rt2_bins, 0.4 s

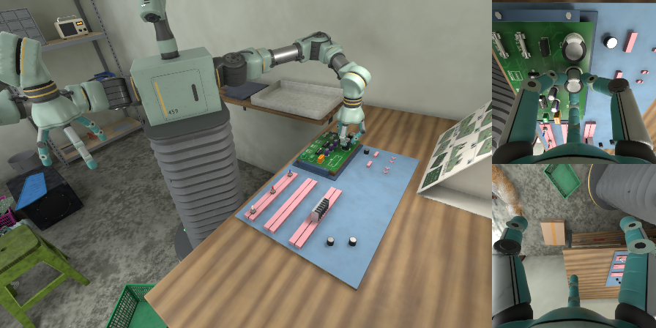R 354 -281 318, 0 0 -100, 0 100 0, 142, tips 0 -82 147, 71 41 147, -71 41 147. L 292 575 79, 1 0 -100, 45 89 1, 24, tips 0 20 146, 18 -10 146, -17 -10 146. Base. Camera 996 19 624, -79 16 -59, 28 95 -12

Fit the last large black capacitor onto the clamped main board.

0 128 127 128 128 128 128 0 128 128 128 128 128 128 128 128 128 128 128 122 128 128 128 239 128 127 127 127 129 127 128 128 128 128 128 128
